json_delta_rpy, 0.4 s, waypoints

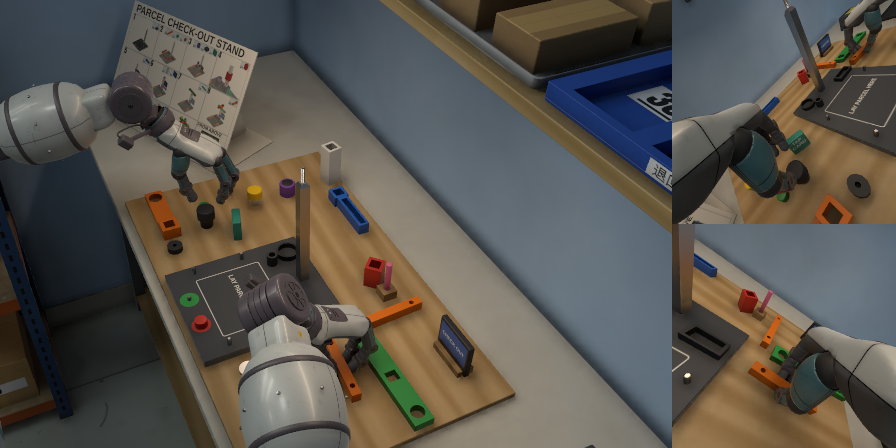R 667 24 36, 6 0 -100, 100 0 6, 12, tips 22 42 153, 30 75 154, 5 74 154. L 586 493 96, 5 -4 -100, -90 44 -6, 39, tips 21 -28 153, 30 -87 154, 5 -88 155. Base. Camera 268 -699 1057, 35 67 -65, 90 -44 3

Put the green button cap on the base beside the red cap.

{"right": {"position": {"x": 0.4, "y": -0.2, "z": 0.3}, "grip": 0.00, "thumb": {"thumb_x": 2.2, "thumb_y": 22.7, "thumb_z": -7.9}, "index": {"index_x": -0.3, "index_y": -13.4, "index_z": -4.6}, "middle": {"middle_x": 0.5, "middle_y": -8.3, "middle_z": -3.7}}, "left": {"position": {"x": 4.2, "y": 58.2, "z": -34.0}, "rotation": {"roll": 0.5, "pitch": 0.2, "yaw": 10.5}, "thumb": {"thumb_x": -0.2, "thumb_y": -0.6, "thumb_z": 0.7}, "index": {"index_x": 0.0, "index_y": 0.8, "index_z": 0.1}, "middle": {"middle_x": 0.0, "middle_y": -0.1, "middle_z": 0.0}}, "base": {"forward": 0.2, "left": -0.2, "turn_left": 0.0}}
